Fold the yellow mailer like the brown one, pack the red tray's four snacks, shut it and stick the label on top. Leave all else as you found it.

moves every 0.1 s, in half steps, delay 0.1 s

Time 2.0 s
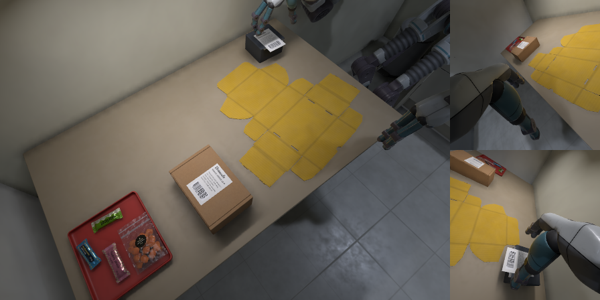C563 R538654456500600501406500467119t521486652i530630654m506630655e598686531 L615646334500600499594501534119t521513652i530370654m506370654e729664342

hold
L500502500
R500502500
Re506496505 Le505496504
Re511490509 Le507492508
Re515488511 L500500500e509488509
Re517490512 Le511488509
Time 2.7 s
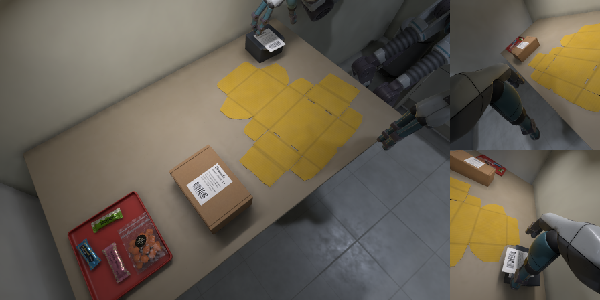C563 R538654456500600501406500467119t521486652i530630654m506630655e599684532 L615646334499600499594501534119t521513652i530370654m506370654e730663343

Re517486512 L500504500e512486512
R500504500e520482514 Le513484515
Re522480514 Le515482516
Re523478517 Le515482516
R500502500e521478516 Le515480516
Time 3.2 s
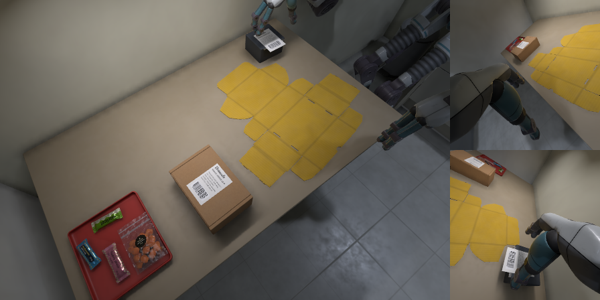C563 R538655456500600501406500467119t521486652i530630654m506630655e603680535 L615647334500600499594501534119t521513652i530370654m506370654e732659346

Re522476514 Le515480516
Re524476515 Le514480517
R500500500e524472515 Le514478517
Re523472517 Le514476517
R500500500e523470517 L502500501e514476517
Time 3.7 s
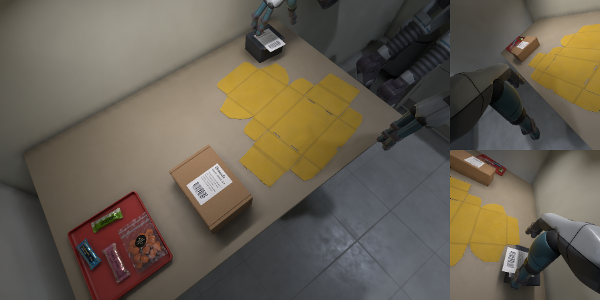C563 R538655456500600501406500467119t521486652i530630654m506630655e610672539 L615647334500600499594501534119t521513652i530370654m506370654e737652351

Re522472514 Le512478517
Re519476511 Le511480514
R501500498e516480509 Le508484512
Re512482508 L500498500e507486510
R500496500 Le504488506
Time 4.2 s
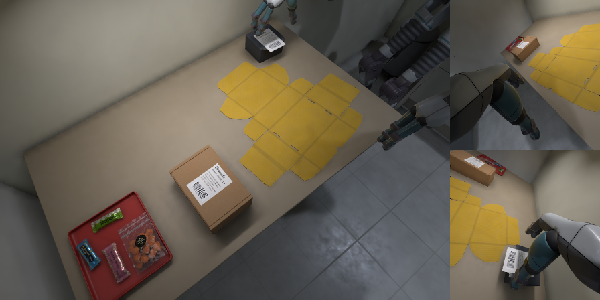C563 R538655456500600501406500467119t521486652i530630654m506630655e615666542 L615647334500600499594500534119t521513652i530370654m506370654e739648354

hold
hold
hold
hold
hold
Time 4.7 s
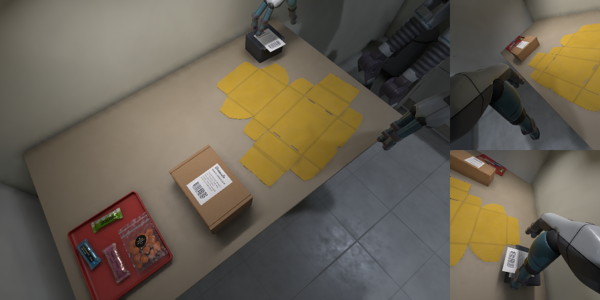C563 R538655456500600501406500467119t521486652i530630654m506630655e615665543 L615647334500600499594500534119t521513652i530370654m506370654e740647355

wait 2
B500501499
B499503498
B498506497
B497509495
B497511494
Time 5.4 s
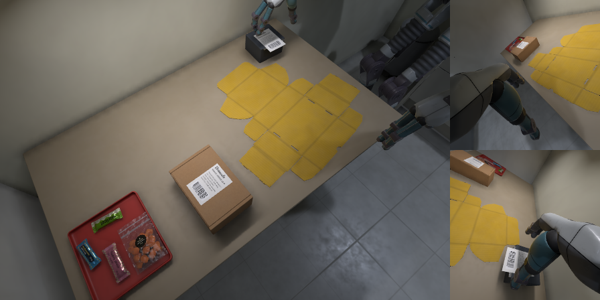C563 R539655456500600501405500467119t521486652i530630654m506630655e617665542 L615647334500600499594501533119t521513652i530370654m506370654e740647353

B497513492
B496515491
B495517490
B495520489
B494522487
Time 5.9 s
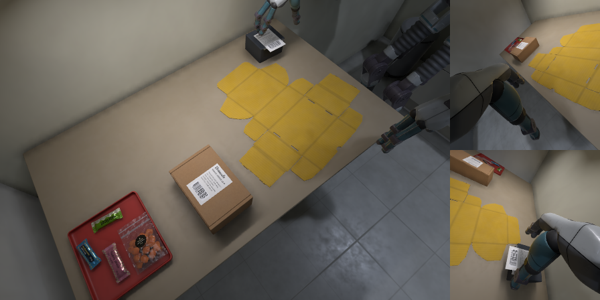C563 R542655455500600501405500470119t521486652i530630654m506630655e623665538 L614647331500600499595501530119t521513652i530370654m506370654e739647345

B493524486
B493526485
B493528484
B492529483
B492531482
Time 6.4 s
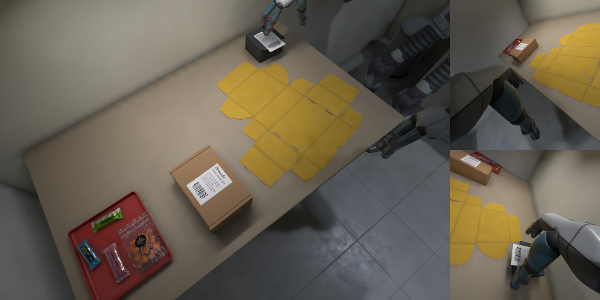C563 R547654454500600501403500475119t521486652i530630654m506630655e631665534 L613646326500600499597501525119t521513652i530370654m506370654e739647336

B491533481
B491534480
B491535480
B491537479
B490538478
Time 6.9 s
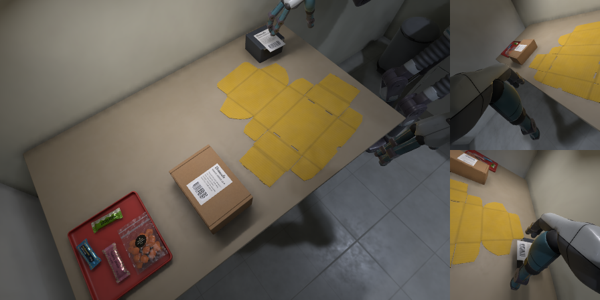C563 R554654452500600501402500482119t521486652i530630654m506630655e645665524 L610646319500600499598501518119t521513652i530370654m506370654e736647317

B489539477
B489540477
B489541476
B490541476
B490542476
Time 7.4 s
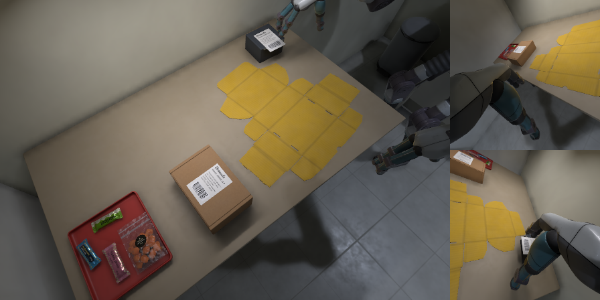C563 R561654449500600501401500490119t521486652i530630654m506630655e656665515 L607646313499600499599501510119t521513652i530370654m506370654e733647303

B489542476
B489542475
B489542475
B489543475
B489543476
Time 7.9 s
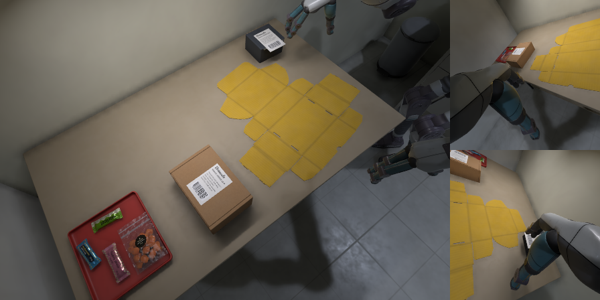C563 R570654445500600501400500500119t521486652i530630654m506630655e672665500 L602646304499600499600501501119t521513652i530370654m506370654e725647280

B489542476
B489541476
B489541476
B489540477
B490539477
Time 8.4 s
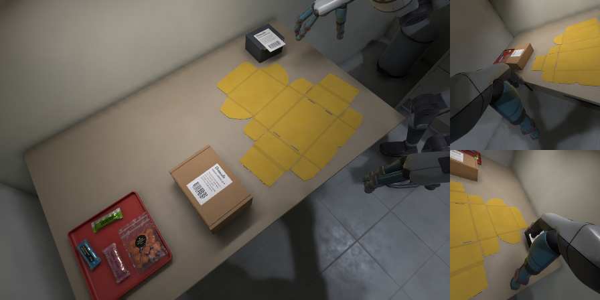C563 R577654440500600501400500508119t521486652i530630654m506630655e684665486 L597646297499600499600501492119t521513652i530370654m506370654e718647263

B490538478
B490538478
B491536479
B491535480
B491533481
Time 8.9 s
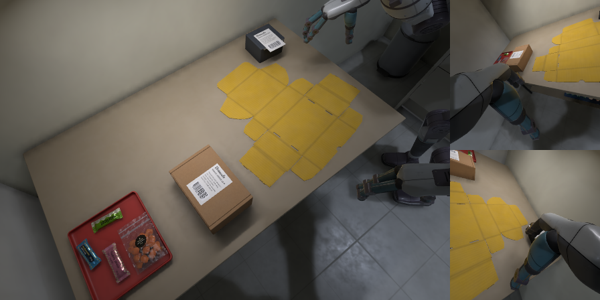C563 R583654435500600501401500516119t521486652i530630654m506630655e692665475 L593646292499600499599501485119t521513652i530370654m506370654e712647250

B492532482
B492530482
B492528483
B493526485
B494524486
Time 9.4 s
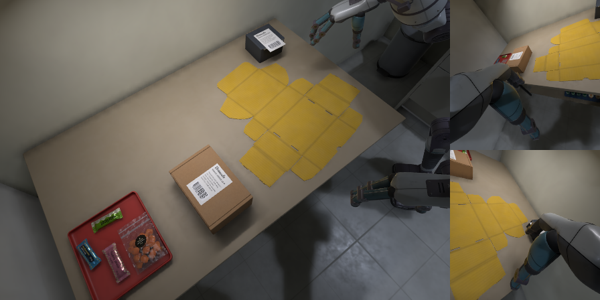C563 R588654431500600501403500523119t521486652i530630654m506630655e700665461 L588647287499600499597501478119t521513652i530370654m506370654e703647236

B494522487
B494520488
B495518490
B496516491
B496514492
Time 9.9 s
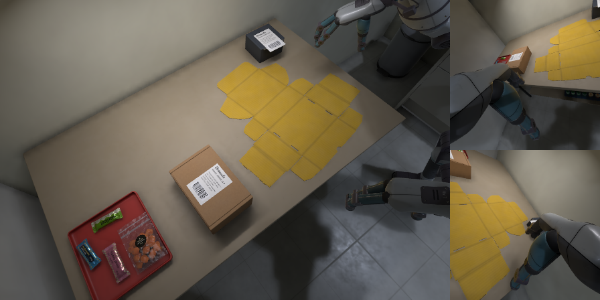C563 R591654428500600501404500527119t521486652i530630654m506630655e704665454 L585646284499600499596501473119t521513652i530370654m506370654e698647228

B497512493
B498509495
B498506496
B498504498
hold
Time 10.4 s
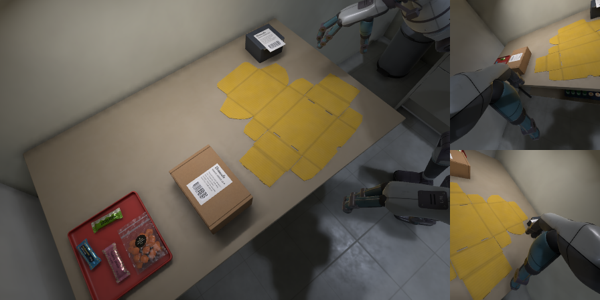C563 R593654426500600501404500529119t521486652i530630654m506630655e706665451 L583647282499600500596501472119t521513652i530370654m506370654e695647225

B500502499
B501503497
B501506495
B502510493
B502513490
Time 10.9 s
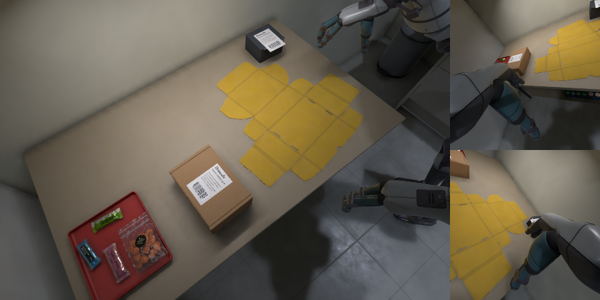C563 R593654426500600501405500530119t521486652i530630654m506630655e706665449 L582646283499600499596501471119t521513652i530370654m506370654e693647224

B502516488
B502518487
B503521485
B503523483
B504526480
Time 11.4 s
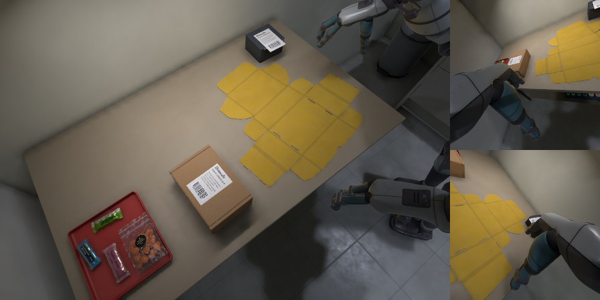C563 R592654426500600501406500534119t521486652i530630654m506630655e707665444 L575646284499600499594501466119t521513652i530370654m506370654e682647219

B504528479
B505530477
B505532476
B505534475
B505535474
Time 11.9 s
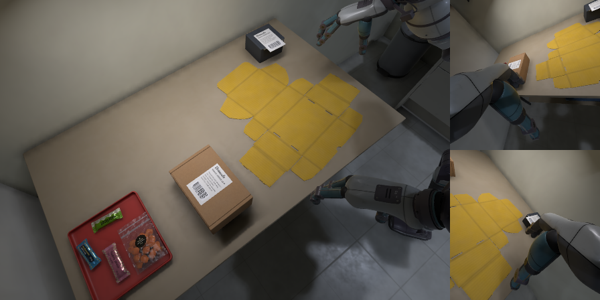C563 R592654427500600501409500542119t521486652i530630654m506630655e708665434 L563646286499600499591501459119t521513652i530370654m506370654e664647213

B505537472
B506538471
B506539471
B506540470
B506541469
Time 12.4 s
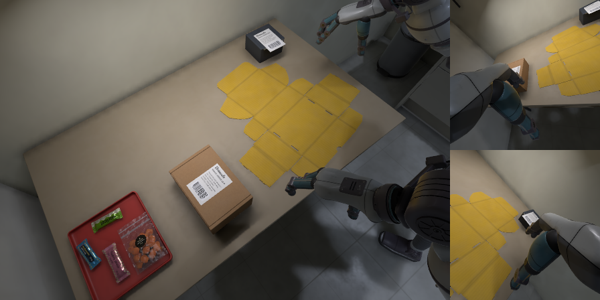C563 R591654428500600501414500551119t521486652i530630654m506630655e707665423 L548646290499600500586501449119t521513652i530370654m506370654e641647208

B507541469
B507541469
B506542469
B506542469
B506541470
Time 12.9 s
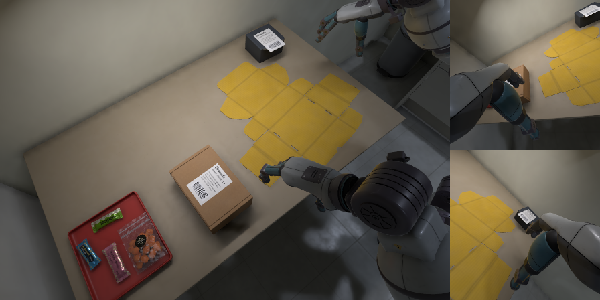C563 R591654428500600501420500559119t521486652i530630654m506630655e706665413 L534647296499600500581501441119t521513652i530370654m506370654e620647205

B507540470
B506539470
B506538471
B506537472
B506536473
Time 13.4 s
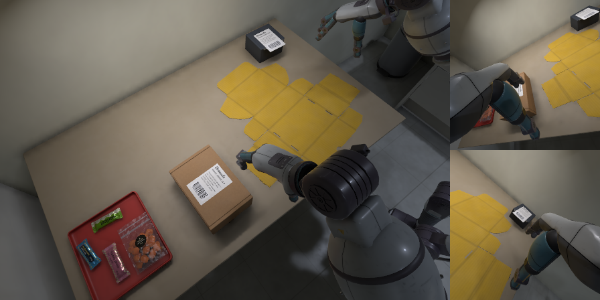C563 R590654429500600501427500568119t521486652i530630654m506630655e703665400 L518647305499600500573500432119t521513652i530370654m506370654e590647204

B505535474
B504533476
B504531477
B504528479
B504526480
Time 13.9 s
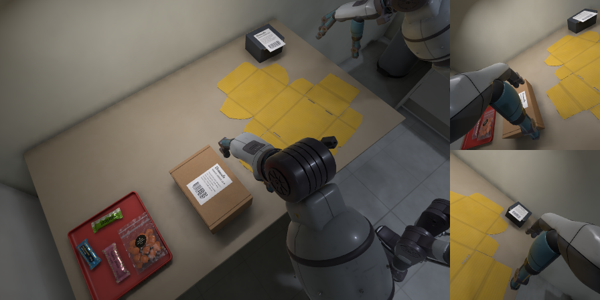C563 R590654430500600501434500575119t521486652i530630654m506630655e699665390 L507647312499600500567501425119t521513652i530370654m506370654e571647205

B504524482
B503522484
B503519486
B502516488
B502513490
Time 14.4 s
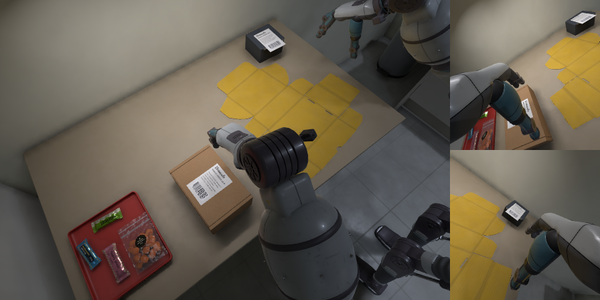C563 R590654430501600501438500579119t521486652i530630654m506630655e697665385 L499647318499600500562501422119t521513652i530370654m506370654e558647207

B501510492
B501507494
B501505497
hold
hold
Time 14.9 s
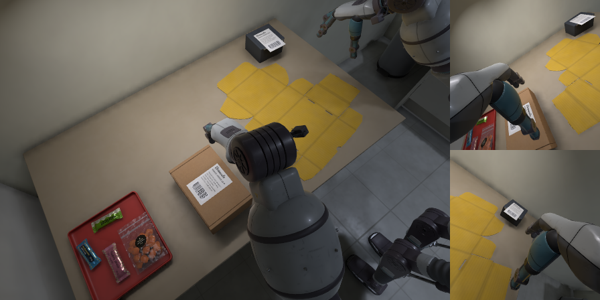C563 R590654431500600501440500580119t521486652i530630654m506630655e696665383 L497647321499600500560501420119t521513652i530370654m506370654e554647208

hold
hold
Re512490517
R498500499e530476540
Re540462556
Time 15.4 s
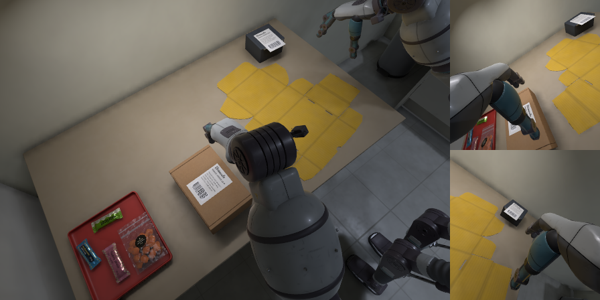C563 R590654430500600501440500580119t521486652i530630654m506630655e696665384 L497646320499600500560501420119t521513652i530370654m506370654e554647208

Re541456558
Re541452558
R501500498e540450558
Re537446554
Re534444551
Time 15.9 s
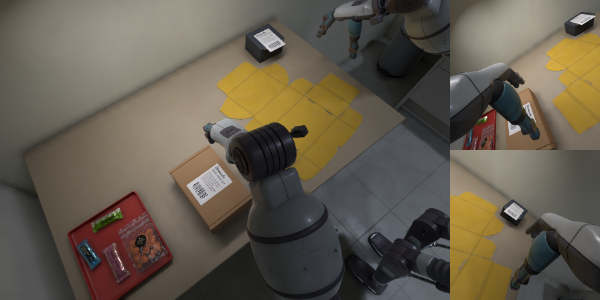C563 R590655430501600501440499580119t521486652i530630654m506630655e708651402 L497647320499600500560501420119t521513652i530370654m506370654e554647208

Re523458537
hold
hold
hold
hold
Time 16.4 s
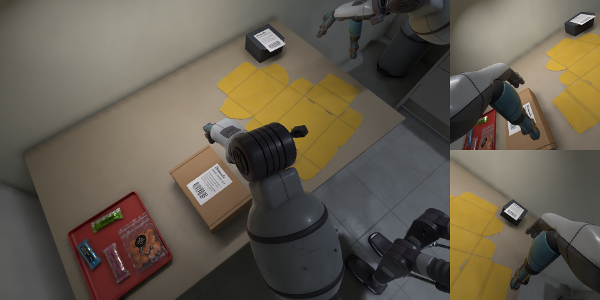C563 R590654431500600501440500580119t521486652i530630654m506630655e711645406 L497646320499600500560501420119t521513652i530370654m506370654e554647208

hold
Li499500500m500502500
Li497500500m500524498
Li494500500m500554482
Li493500499m502566454
Lm503548449
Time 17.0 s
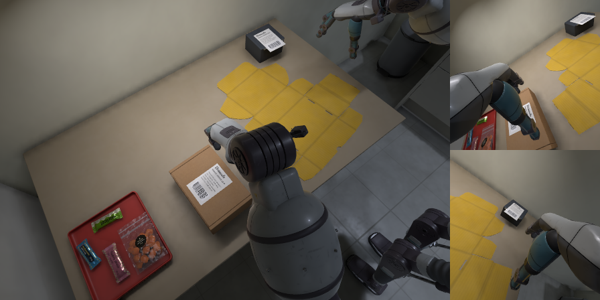C563 R590654431500600501440500580119t521486652i530630654m506630655e711645406 L497647320499600500560501420095t521514652i524372653m506425634e554647208

Lm502521463
Lm501505485
Lm500502492
Li499501500m500500494
R491504485500486500500t500503501i500497501m500496500 L526508510t500497501i499504500m500500496
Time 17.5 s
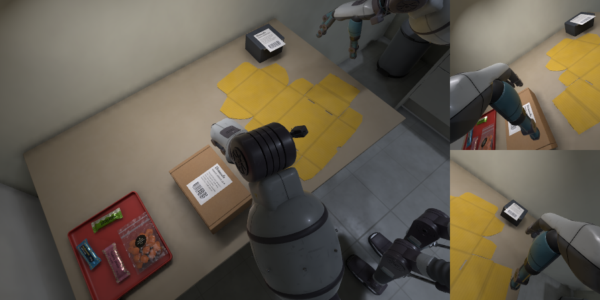C563 R590654431500600501440500580119t521486652i530630654m506630655e711645406 L497647320499600500560501420082t521514652i522376654m508446595e554647208

R482510463500466500500t500507501i500493501m500493500 L568520524502498501500t500493501i500507500
R476516447500452500500t500510501i500490501m500490500 L599530534504496502500t500490501i500507499
R474516442500450500500t500511500i500490500m500489500 L609532536503494503500t500489501i500507499
R472516441500448500500t500510500i500490500m500489500 L609532536t500490500i500507499
R471516443497448501500t500501500i500500499m500499500 L607532536502496501500t500490500i500508500
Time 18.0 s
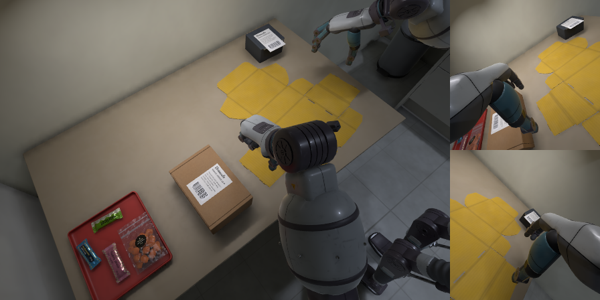C563 R583658418501600502414500551095t522500653i530615655m506616654e712646406 L520653328497600502563503422063t522500654i521388655m508446593e561655209

R471516443497448501500t500511501i500494500m500496500 L604534537502496501500t500489500i500510496e538546524
R471516443497448501500t500503500i500499500m500498500 L604532537504496502500t500491498i501511490
R471516443499448502500t500504500i500496500m500495500 L606532537504496502500t500490493i502510486
R472516441497448501500t500506500i500494500 L606532537502496501500t502490486i503509485
R472516441497448501500t500516500i500488500m500494500 L606534537502496501500t502490482i501503492
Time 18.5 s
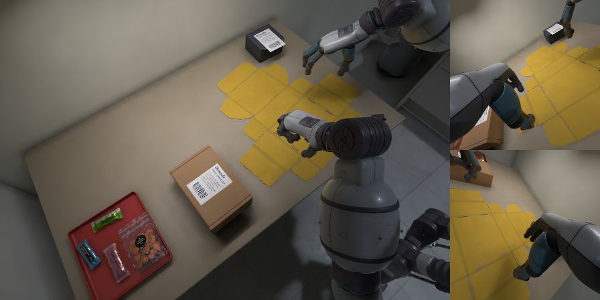C563 R576662403501600501400501507084t522507654i530610655m506612655e708646405 L547662338495600504566507425036t522483647i524406640m508446593e571667216

R469514442497448501500t500501500i500498500m500499500e469490501 L604532537502496501500t501495489i501503495
R471516443498448499500t500493499i500505500 L607532536502496501500t500495493
R471514443500448500500i500507500 L606532537504496502500t500498500i500501499m500500499
R472518446499450502500 L606532537t501493498i501505498m500500496
R475520449497456501500 L605532535502498501500t500499499i500501500m501500500
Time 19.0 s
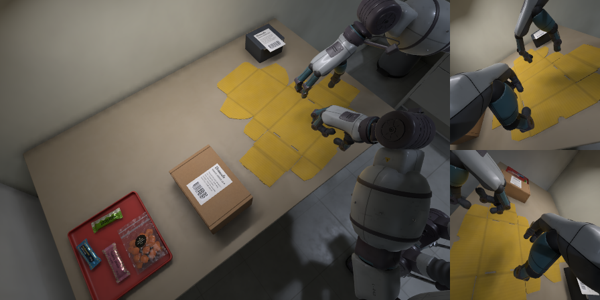C563 R568667388500600501408500462084t521506653i530610655m506610654e698644404 L575670347493600507569510428026t524475635i525410635m508446592e584679227

R481542460498466499500 L591536531502496501500t500499500i500502500m500500501
R487572474498478499500 L572544524502496501500t500496498i500504499m500500498
R494570489498490499500 L544552515t500501499i500499500m500500501e532514493
R497536497 L519558506m500500501
L502546501
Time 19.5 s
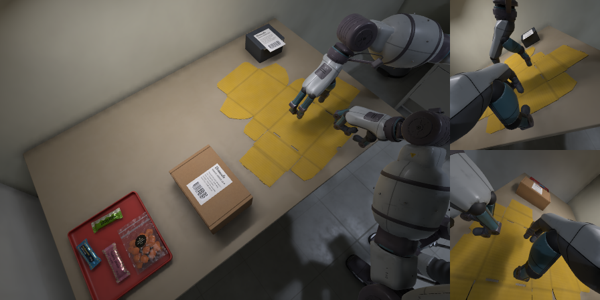C563 R565679382501600500416501446085t521505653i530611655m506610654e694647401 L591680353492599508570511430023t524472633i525412634m509446592e594685231

L499524497
hold
hold
R502506501 L499504502
R502532501 L502520501
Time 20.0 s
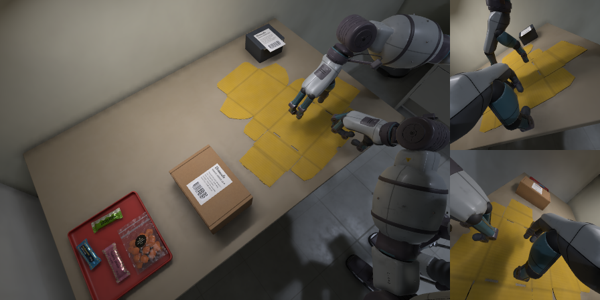C563 R565680382501600500416501446085t521505653i530611655m506610654e694647400 L591685353492599508570511430026t524474633i525410635m509446593e596685227

R503558499 L504538500
R501560498500498500500 L503538497
R500538500 L500526500
R500518500 L500514500
hold
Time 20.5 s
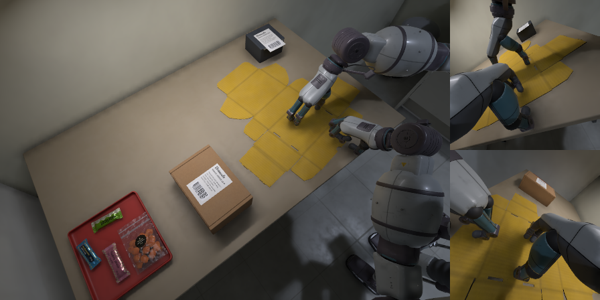C563 R565690382500600500416500445085t521505653i530611655m506610654e696651398 L591693353492599508570511430026t524474633i525410635m509446593e598685223

Rm500501501
Rt500500501
hold
Rm500502501
L497500501
hold
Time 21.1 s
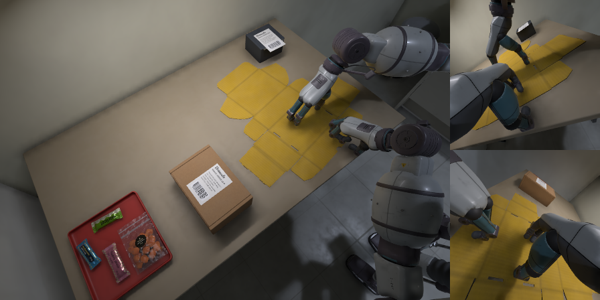C563 R565689382500600500416500445084t521506654i530611655m506610654e696651398 L591693353492599508570511430026t524474633i525410635m509446593e598685223

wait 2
R502512501500500500500m500503501
R501514503t500499499
R501518503 L499500502
hold
R500518500
hold
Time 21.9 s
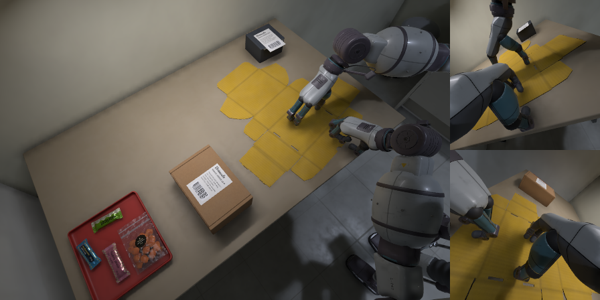C563 R565690382499600500416500445085t521505653i530611655m506610654e696651398 L591693353492599508570511430026t524474633i525410635m509446593e598685223

Rm500504501 L497500501
R501518503
Rt500500501
hold
Rt500500501m500505502 L497504503
hold
R502520501498500499500 L499506502
R502520501m499506501 L499504502
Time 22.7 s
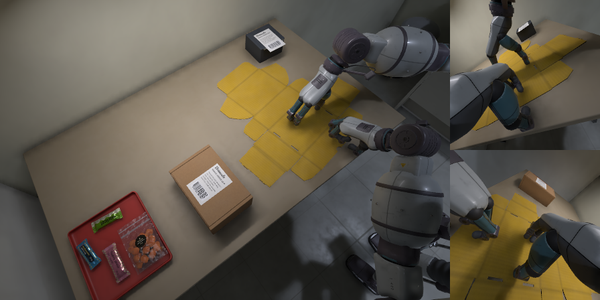C563 R565689382499600500416500445084t522505654i530611655m506610655e696651398 L591693353492599508570511430026t524474633i525410635m509446593e598685223

L497504503
L492506507
Rm499506501 L489506510
L487504514t501500501
L487504514
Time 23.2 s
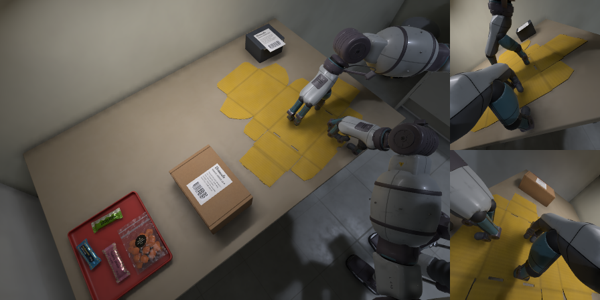C563 R566689382499600500416500445084t521506654i530611655m506610655e696651398 L590693354492599508570511430026t524474632i525410635m509446593e598685224

Rt500499499m500507501 L490504508
Lt500500501
hold
L497506503
Lt499500501
L493506506
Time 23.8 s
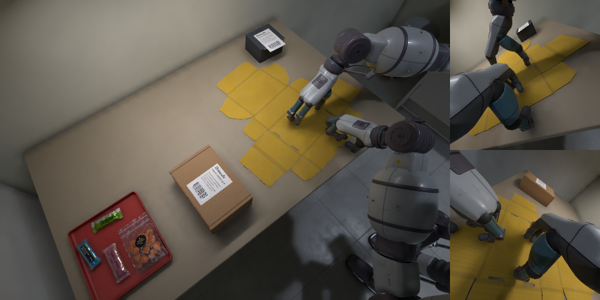C563 R566690382499600500416499445085t521505653i530611655m506610655e696651397 L589693355492599508570511430026t525474633i525410635m509446593e597685226

L492504507
hold
Rt501499501
Rm499507500 L494506504
hold
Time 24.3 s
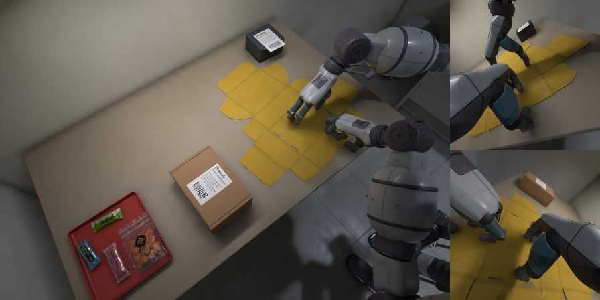C563 R566689382499600500416499445084t521506653i530611655m506611655e696651397 L589693356493599508570511430027t524475634i525410635m509446593e597685226

hold
R503530499m500505501 L493506506t499498499
R504536495499500497500 L490504508
R506538496 L490498508
Rm501504501 L487488509500500500500
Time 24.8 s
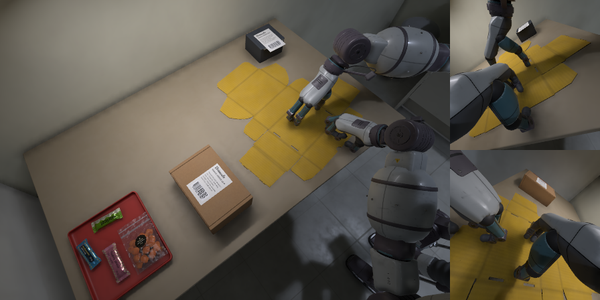C563 R566690382500600501416500446086t520505653i529611655m505612654e696651397 L588693356493599508570511429027t524476635i525410635m509446593e597685227

Rm501503501 L486478511498500499500t500496498
Rt502503500i501497500m501498500 L484472515
Rt502508500i501495500m501496500 L480466520498500499500t499494496
Rm501495500 L474460523497500497500t499493495
R504538500m501495501 L466460531497500497500t499492495
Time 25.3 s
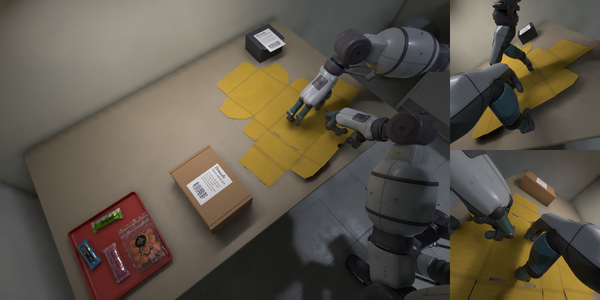C563 R566690381500600501416500446086t518505653i529610654m505613654e696651397 L587685358494600506570508429030t525478635i525410635m509446593e594685234

Rt504506501i501497501 L465466534497500497500t499491495
Rt504504501m501497501 L472484527t499491495
Rt504503501i501499501 Lt499492496
Rt504503501
Rt504502501i501500500
